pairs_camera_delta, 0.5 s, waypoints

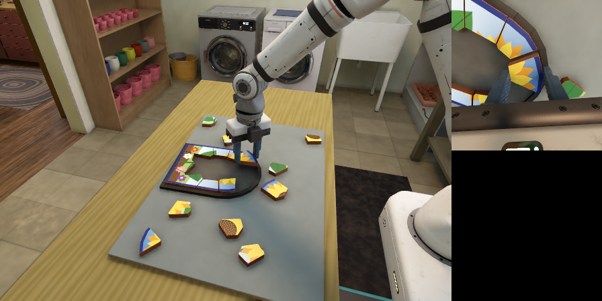R 60 16 791, 0 80 60, 92 -23 31, 48. Camera 539, -1 -80 -60

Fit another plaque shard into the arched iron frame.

position x=-2 y=+8 z=+6 rotation rx=+0.0 ry=-0.1 rz=+0.0 grip=-4
